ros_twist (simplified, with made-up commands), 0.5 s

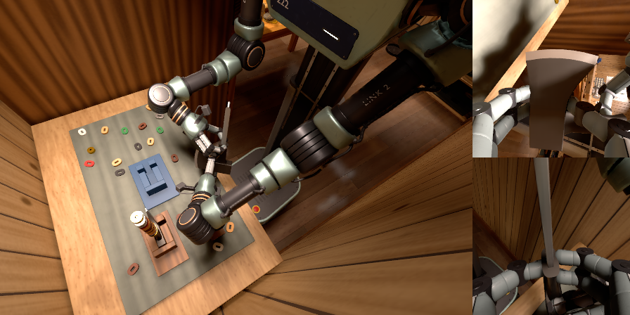R 326 -1 962, -37 83 -42, 77 52 36, 6, tips 0 -12 129, 12 11 130, -12 10 130. L 372 -5 899, -65 -63 -42, -32 -28 91, 37, tips 0 25 145, 12 -30 146, -12 -29 147. Base. Camera 562 262 1547, -37 -33 -87, -77 63 9

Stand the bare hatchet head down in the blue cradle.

right_twist: {linear: {x: 0.001, y: 0.000, z: 0.001}, angular: {x: 0.00, y: 0.00, z: 0.00}}
right_gripper: {position: 0.000}
right_thumb: {thumb_x: 0.000, thumb_y: 0.000, thumb_z: 0.000}
right_index: {index_x: 0.000, index_y: 0.000, index_z: 0.000}
right_middle: {middle_x: 0.000, middle_y: 0.000, middle_z: 0.000}
left_twist: {linear: {x: 0.000, y: -0.001, z: -0.003}, angular: {x: 0.00, y: 0.00, z: 0.00}}
left_gripper: {position: 0.040}
left_thumb: {thumb_x: 0.000, thumb_y: 0.056, thumb_z: 0.024}
left_index: {index_x: 0.000, index_y: -0.059, index_z: 0.017}
left_middle: {middle_x: 0.000, middle_y: -0.061, middle_z: 0.018}
cmd_vel: {linear: {x: 0.000, y: 0.000}, angular: {z: 0.000}}
